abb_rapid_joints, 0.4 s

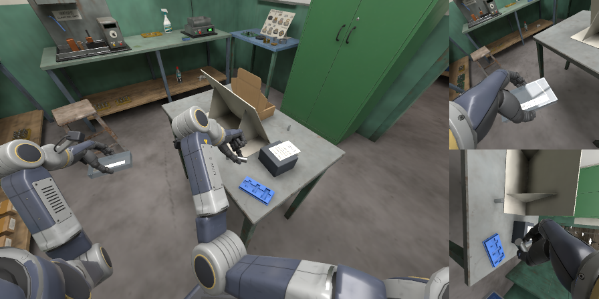R joints -63 59 37 75 -80 -103 1, 483 -31 162, -23 -56 -80, 97 -21 -14, 6, tips 15 32 124, 15 62 125, 6 45 62, -10 43 56, -22 42 51. L joints 57 35 -15 104 36 -100 9, 462 418 142, 16 -33 -93, -91 -42 0, 61, tips 15 -8 124, 24 -84 125, 6 -85 125, -10 -43 55, -22 -42 51. Torso joints 553. Base. Camera 113 7 594, 69 2 -73, 4 -100 0
T_ROB_R: MoveAbsJ [-63.1,58.6,36.8,74.7,-80.3,-103.2,0.6], vmax, fine, tool0;
T_ROB_R: g_MoveTo 6.2;
T_ROB_R: Set_thumb [15.1,32.2,124.0];
T_ROB_R: Set_index [15.3,61.6,125.5];
T_ROB_R: Set_middle [6.4,45.2,62.4];
T_ROB_R: Set_ring [-10.0,43.2,55.6];
T_ROB_R: Set_little [-21.8,41.6,50.9];
T_ROB_L: MoveAbsJ [56.9,35.0,-14.9,104.1,36.4,-100.1,9.3], vmax, fine, tool0;
T_ROB_L: g_MoveTo 61.3;
T_ROB_L: Set_thumb [15.4,-8.1,124.2];
T_ROB_L: Set_index [23.6,-84.1,125.1];
T_ROB_L: Set_middle [6.2,-84.6,125.3];
T_ROB_L: Set_ring [-9.9,-43.3,55.5];
T_ROB_L: Set_little [-21.7,-41.5,51.0];
Set_torso [552.6];
Set_base [0.0,0.0,0.0];

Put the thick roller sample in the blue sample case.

T_ROB_R: MoveAbsJ [-63.1,58.6,36.8,74.7,-80.2,-103.2,0.5], vmax, fine, tool0;
T_ROB_R: g_MoveTo 0.0;
T_ROB_R: Set_thumb [15.9,44.6,120.3];
T_ROB_R: Set_index [17.2,48.6,120.7];
T_ROB_R: Set_middle [6.3,45.2,62.3];
T_ROB_R: Set_ring [-10.1,43.5,55.4];
T_ROB_R: Set_little [-21.4,41.6,50.9];
T_ROB_L: MoveAbsJ [56.8,35.0,-15.0,104.1,36.3,-100.1,9.4], vmax, fine, tool0;
T_ROB_L: g_MoveTo 46.6;
T_ROB_L: Set_thumb [16.0,-22.1,123.3];
T_ROB_L: Set_index [23.5,-76.7,125.4];
T_ROB_L: Set_middle [6.1,-78.3,124.4];
T_ROB_L: Set_ring [-10.0,-43.6,55.3];
T_ROB_L: Set_little [-21.2,-41.1,51.8];
Set_base [-12.7,-120.7,11.8];
